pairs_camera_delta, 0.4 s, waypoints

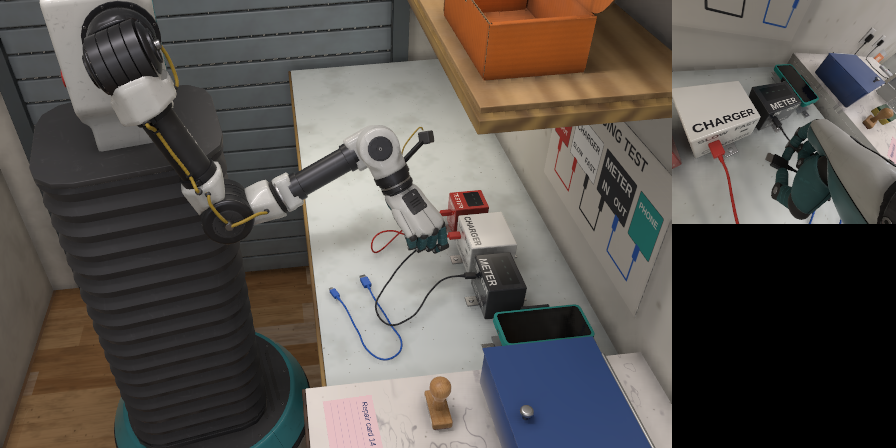R 171 43 1248, 10 68 72, 62 53 -59, 4, tips 18 33 106, 19 59 109, 7 45 63, -10 43 56, -22 42 51. Base. Camera 907, -4 -77 -63

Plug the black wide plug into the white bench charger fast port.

position x=+36 y=+10 z=+28 rotation rx=-2.2 ry=+24.4 rz=+19.7 grip=-4 thumb thumb_x=+2 thumb_y=+17 thumb_z=-10 index index_x=+4 index_y=-18 index_z=-12 middle middle_x=+0 middle_y=+0 middle_z=+0 ring ring_x=+0 ring_y=+0 ring_z=+0 little little_x=+0 little_y=+0 little_z=+0 | base forward=+0 left=+0 turn_left=+0.0
